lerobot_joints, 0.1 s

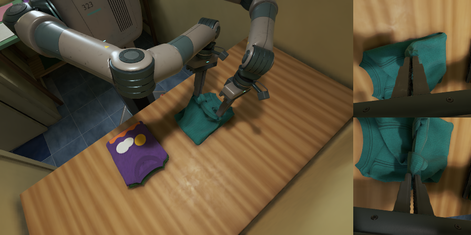R joints 89 -14 -104 92 -95 98 108, 463 131 908, 16 -34 -93, -6 -94 33, 6. L joints 77 37 -84 95 -84 77 53, 605 124 909, -12 -33 -94, -1 -94 33, 4. Torso joints 730. Base. Camera 804 -192 1540, -43 23 -87, 64 76 -11
{"right_j1.pos": 89.2, "right_j2.pos": -13.9, "right_j3.pos": -104.1, "right_j4.pos": 92.3, "right_j5.pos": -94.8, "right_j6.pos": 97.9, "right_j7.pos": 108.4, "right_grip.pos": 5, "left_j1.pos": 76.9, "left_j2.pos": 37.2, "left_j3.pos": -84.0, "left_j4.pos": 95.2, "left_j5.pos": -84.4, "left_j6.pos": 76.8, "left_j7.pos": 53.4, "left_grip.pos": 3, "t1.pos": 730.0, "forward.pos": 0.0, "left.pos": 0.0, "turn_left.pos": 0.0}

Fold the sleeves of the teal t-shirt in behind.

{"right_j1.pos": 87.0, "right_j2.pos": -18.0, "right_j3.pos": -106.4, "right_j4.pos": 86.3, "right_j5.pos": -95.7, "right_j6.pos": 97.9, "right_j7.pos": 106.9, "right_grip.pos": 3, "left_j1.pos": 73.9, "left_j2.pos": 40.0, "left_j3.pos": -83.5, "left_j4.pos": 94.9, "left_j5.pos": -84.6, "left_j6.pos": 74.1, "left_j7.pos": 49.4, "left_grip.pos": 1, "t1.pos": 730.0, "forward.pos": -0.1, "left.pos": -0.1, "turn_left.pos": 0.0}
